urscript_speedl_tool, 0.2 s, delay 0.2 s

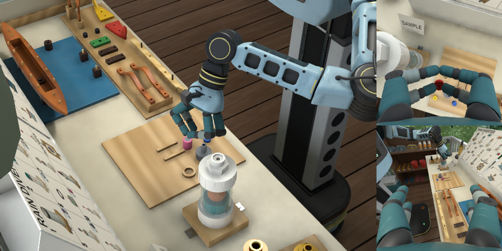R -129 747 1431, 32 41 -85, -94 2 -34, 112, tips 19 -66 131, 19 66 131, -19 66 131, -19 -66 131. L 2 909 885, -32 88 -35, -75 -1 66, 0, tips 19 7 108, 19 -7 108, -19 -12 108, -19 12 108. Base. Camera 1080, 0 70 71, 100 0 0

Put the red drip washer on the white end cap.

speedl(in_tool([0.000, 0.000, 0.000, 0.00, 0.00, 0.00]), a=5) # right
rq_move(0) # right
set_thumb([0.000, 0.000, 0.000]) # right
set_index([0.000, 0.000, 0.000]) # right
set_middle([0.000, 0.000, 0.000]) # right
set_ring([0.000, 0.000, 0.000]) # right
speedl(in_tool([0.106, -0.168, -0.085, -0.09, 0.02, 0.25]), a=5) # left
rq_move(255) # left
set_thumb([0.000, 0.000, 0.000]) # left
set_index([0.000, 0.000, 0.000]) # left
set_middle([0.000, 0.000, 0.000]) # left
set_ring([0.000, 0.000, 0.000]) # left
set_base([0.000, 0.000, 0.00])
